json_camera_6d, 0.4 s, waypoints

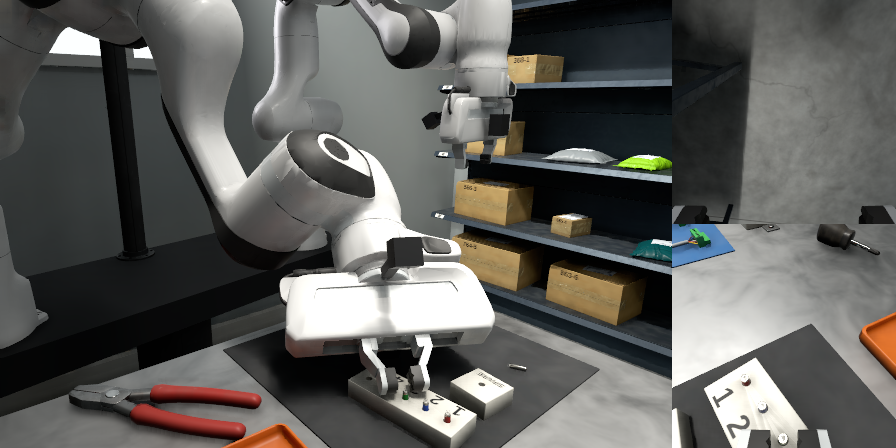R 59 136 417, 13 72 -68, -99 3 -15, 14. L 251 -117 853, 0 97 26, 68 -19 71, 80. Camera 270, 0 -97 -26
{"right": {"position": [0.059, 0.136, 0.417], "rotation": [0.082, -0.695, -0.714, -0.989, 0.034, -0.147], "gripper": 0.014}, "left": {"position": [0.251, -0.117, 0.853], "rotation": [-0.735, -0.175, 0.655, 0.678, -0.186, 0.711], "gripper": 0.080}}

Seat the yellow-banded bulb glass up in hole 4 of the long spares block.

{"right": {"position": [0.050, 0.121, 0.425], "rotation": [-0.152, -0.590, -0.793, -0.972, -0.055, 0.227], "gripper": 0.014}, "left": {"position": [0.251, -0.117, 0.853], "rotation": [-0.735, -0.175, 0.655, 0.678, -0.186, 0.711], "gripper": 0.080}}
